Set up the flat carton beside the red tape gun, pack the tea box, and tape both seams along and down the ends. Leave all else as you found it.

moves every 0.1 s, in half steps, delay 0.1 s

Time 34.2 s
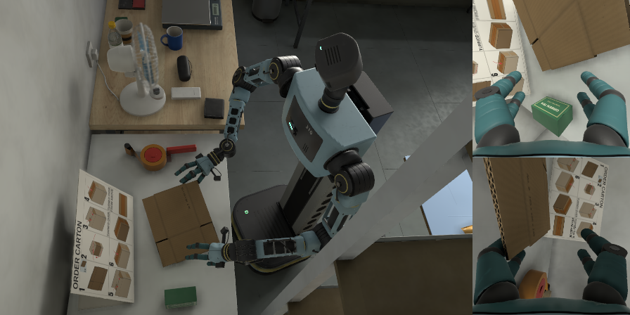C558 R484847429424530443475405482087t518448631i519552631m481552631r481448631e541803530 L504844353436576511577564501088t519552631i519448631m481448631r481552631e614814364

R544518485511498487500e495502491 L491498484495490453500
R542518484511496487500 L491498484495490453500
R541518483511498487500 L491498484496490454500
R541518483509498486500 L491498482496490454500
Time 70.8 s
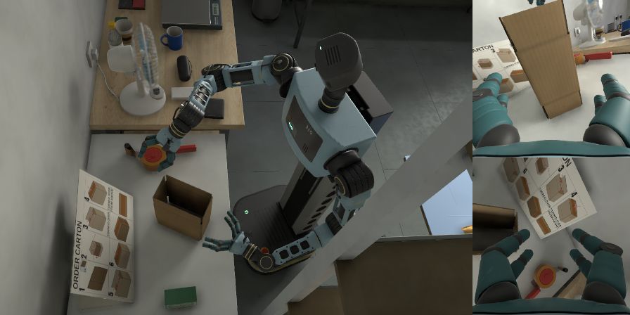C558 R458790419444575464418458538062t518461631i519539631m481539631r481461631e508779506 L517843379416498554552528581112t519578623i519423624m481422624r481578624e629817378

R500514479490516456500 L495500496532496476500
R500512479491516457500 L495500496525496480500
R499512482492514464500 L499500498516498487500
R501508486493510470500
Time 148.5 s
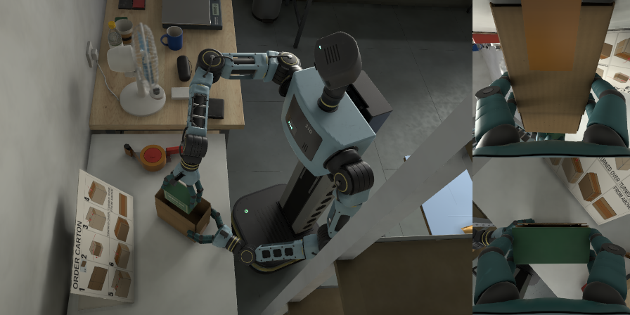C558 R484803395481594472417500555104t519441632i519561632m481564630r481437631e503742486 L502848387416500554446500416105t519560631i519439631m481438631r481561631e617813362

hold
hold
hold
hold
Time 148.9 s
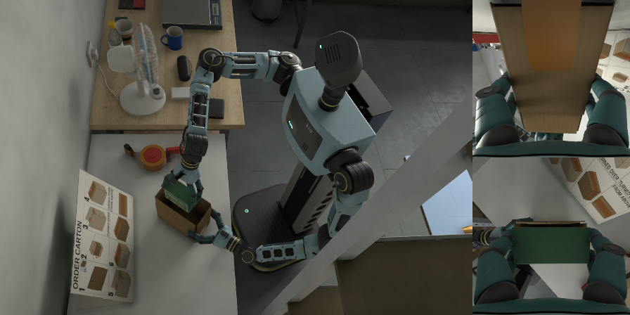C558 R484803396481594472417500556104t519441632i519561632m481564631r481437631e503742487 L502848386415500553447500415105t519560631i519439631m481438631r481561631e617813362

hold
R504512503
R503530501
R503554501t500518503m501469505r501527505
R501572502
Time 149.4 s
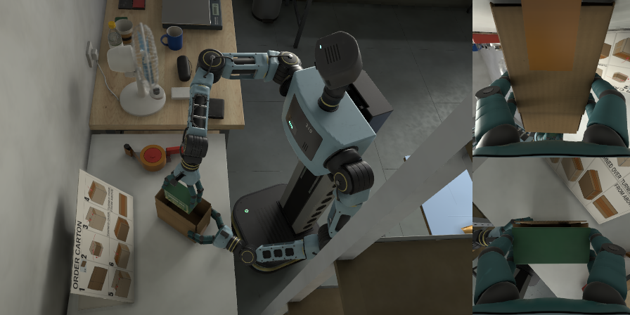C558 R484806396481594472417500555104t519441632i519561632m481564631r481437631e503743487 L502848386415500553447500415105t519560631i519439631m481438631r481561631e617813362

R501590502
R502602504e501546486
R503608501e504548482
R504610503e506550481
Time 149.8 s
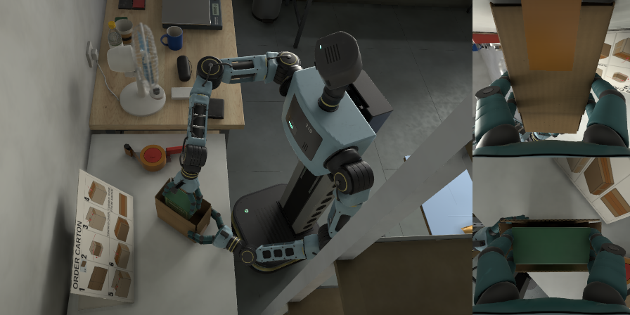C558 R484820396481594472417500556104t519441632i519561632m481564631r481437631e503750485 L502848386415500553447500415105t519560631i519439631m481438631r481561631e617813362

R504610503e508556482
R502608504e510558481
R504602503e513558482
R501590502e514550479
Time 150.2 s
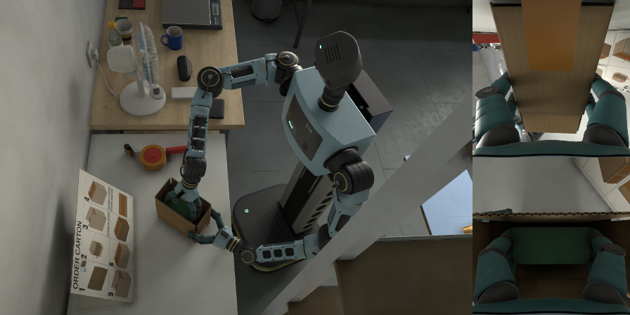C558 R484838395482594472417500556104t519441632i519561632m481564631r481437631e504758482 L502848386415500553447500415105t519560631i519439631m481438631r481561631e617813362

R501574502
R502558504
R502544504
R502534504t500513503i501479504m501477505r501520505
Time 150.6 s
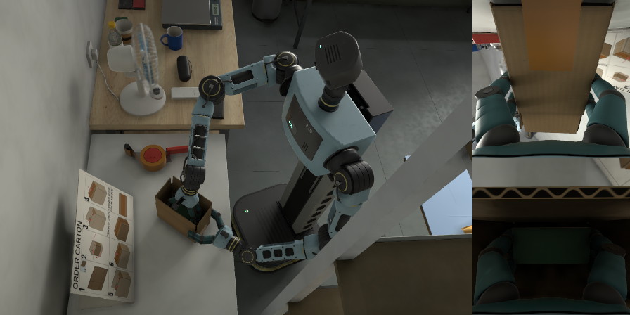C558 R484851395482594473417500555104t519441632i519561632m481564631r481437631e506765479 L502848386415500553447499415105t519560631i519439631m481438631r481561631e617813362

Rt500504501i500493502m500492502r500507502
R502510504t500499500i500501500m500501500r500499500
Rt500497500i500503500m500503500r500498500
Rt500496500i500504499m500504499r500496499
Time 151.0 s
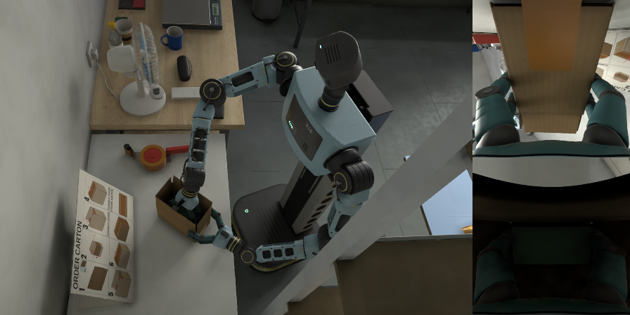C558 R484854395482595473417500555109t519438631i519563631m481567629r481434630e507768478 L502848386416500554446499416105t518560631i519439631m481438631r481561631e617813362

Rt500490496i500509496m500507497r500493497
Rt500489496i500510496m500506497r500493497
Rt500493496i500506497
R501496502t500498499i500502499m500499500r500499500
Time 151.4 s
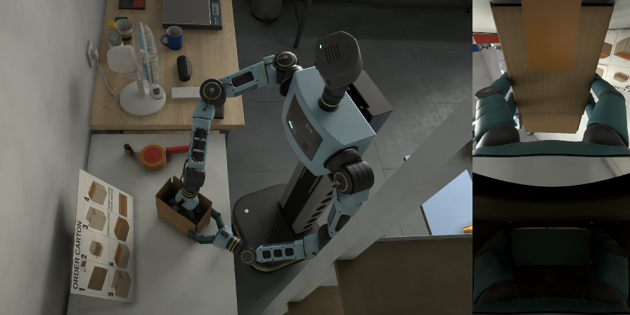C558 R484854395482595473417500555112t519428628i519572628m481574627r481427627e507768478 L502848386416500554446499416105t518560631i519439631m481438631r481561631e617813362

R501480502t500501500i500499500m500498501r500502501
R501458502
R502426504e485460522
R502402504e482444521
